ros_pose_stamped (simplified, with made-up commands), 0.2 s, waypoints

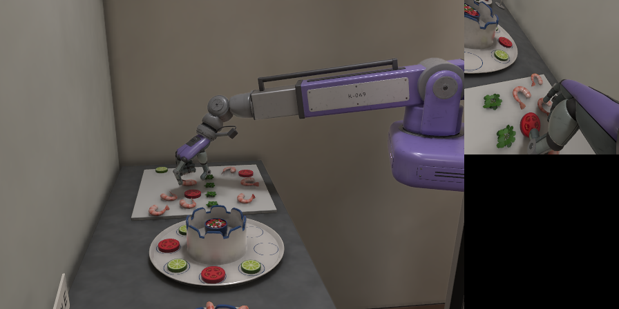R 695 131 62, 2 0 -100, 64 77 1, 35, tips 15 11 112, 15 85 113, 7 36 86, -8 31 78, -18 32 70. Base. Camera 244 1231 532, 27 -91 -31, -96 -28 -1
pose: {position: {x: 0.6954, y: 0.1306, z: 0.0622}, orientation: {x: 0.340, y: 0.940, z: 0.004, w: 0.010}}
gripper: {position: 0.0350}
thumb: {thumb_x: 0.0149, thumb_y: 0.0105, thumb_z: 0.1124}
index: {index_x: 0.0151, index_y: 0.0847, index_z: 0.1134}
middle: {middle_x: 0.0067, middle_y: 0.0363, middle_z: 0.0862}
ring: {ring_x: -0.0085, ring_y: 0.0310, ring_z: 0.0781}
little: {little_x: -0.0182, little_y: 0.0325, little_z: 0.0700}
base: {forward: 0.0000, left: 0.0000, turn_left: 0.000}

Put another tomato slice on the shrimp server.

pose: {position: {x: 0.6980, y: 0.1204, z: 0.0472}, orientation: {x: 0.356, y: 0.934, z: 0.002, w: 0.001}}
thumb: {thumb_x: 0.0148, thumb_y: 0.0111, thumb_z: 0.1116}
index: {index_x: 0.0153, index_y: 0.0851, index_z: 0.1128}
middle: {middle_x: 0.0067, middle_y: 0.0364, middle_z: 0.0864}
ring: {ring_x: -0.0085, ring_y: 0.0310, ring_z: 0.0771}
little: {little_x: -0.0179, little_y: 0.0327, little_z: 0.0703}
